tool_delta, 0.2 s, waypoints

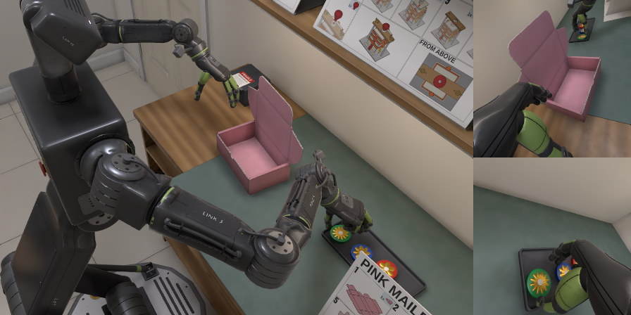R 274 1041 760, -1 100 0, 99 1 -11, 66, tips 15 8 125, 23 88 125, 6 88 125, -10 40 66, -21 39 59. L -73 939 1158, -7 97 -24, -96 0 27, 96, tips 15 11 123, 21 -104 124, 4 -105 126, -13 -106 122, -28 -104 103. Base. Camera 1893, -1 72 70, 100 1 0

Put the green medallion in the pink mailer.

R499499514499500498498t500499500i500497500m500498500r500500501l500500501 L500500500500500500500t500500500i500498500m500500500l500499500 B500500500
